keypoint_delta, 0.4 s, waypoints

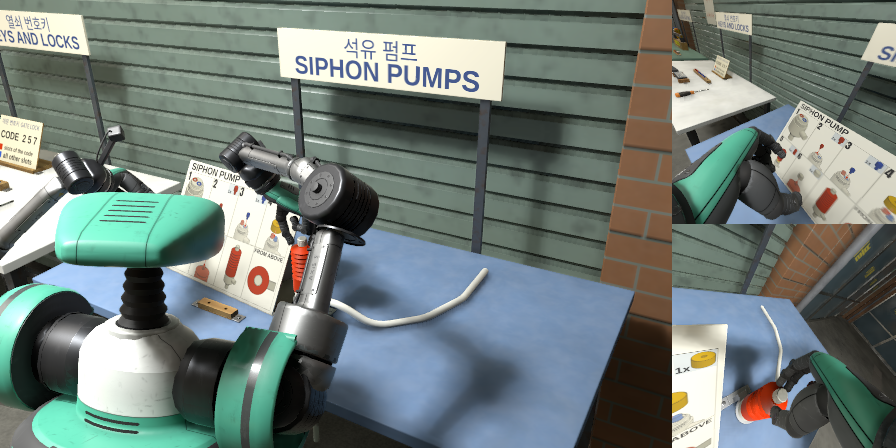R -96 592 1151, -1 100 0, 100 1 -3, 27, tips 15 26 124, 23 69 125, 7 68 125, -10 40 62, -21 39 58. L -409 525 1228, 63 71 32, 45 0 -89, 34, tips 15 -13 125, 15 -81 126, 6 -43 74, -10 -40 66, -21 -39 59. Base. Camera 786, -2 44 90, 100 4 0

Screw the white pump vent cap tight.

R502500500514500459486500541t500500500i500500500r500500503l501500502 L502499499500501497496500505t500500500i500500500m500500500r500500499l501500500 B500500500
